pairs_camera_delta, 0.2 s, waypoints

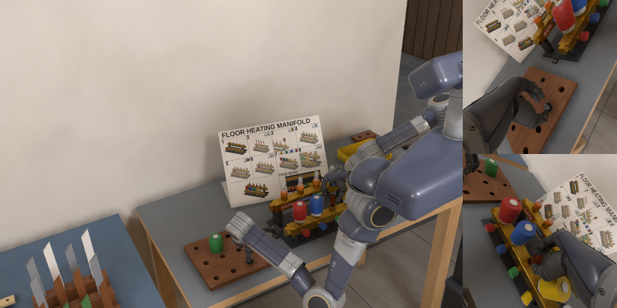R 362 155 1717, 6 86 51, -84 -23 50, 17, tips 15 30 124, 24 63 126, 7 62 124, -10 40 60, -21 40 55. L 59 326 1577, 6 86 51, -4 51 -86, 27, tips 15 -26 124, 24 -68 125, 6 -68 125, -10 -40 65, -22 -39 58. Base. Camera 1129, -7 -86 -51

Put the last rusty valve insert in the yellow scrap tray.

R: position x=+0 y=-43 z=-20 rotation rx=+0.7 ry=+1.0 rz=+0.2 grip=-15 thumb thumb_x=+1 thumb_y=+7 thumb_z=-2 index index_x=-1 index_y=-6 index_z=-2 middle middle_x=+0 middle_y=-3 middle_z=-1 ring ring_x=+0 ring_y=+0 ring_z=-2 little little_x=+0 little_y=+0 little_z=-2 | L: position x=+0 y=-11 z=-6 rotation rx=+0.0 ry=+0.1 rz=-0.1 thumb thumb_x=+0 thumb_y=+0 thumb_z=+0 index index_x=+0 index_y=+0 index_z=+0 middle middle_x=+0 middle_y=+0 middle_z=+0 ring ring_x=+0 ring_y=+0 ring_z=+1 little little_x=+0 little_y=+0 little_z=+0 | base forward=+0 left=+0 turn_left=+0.0
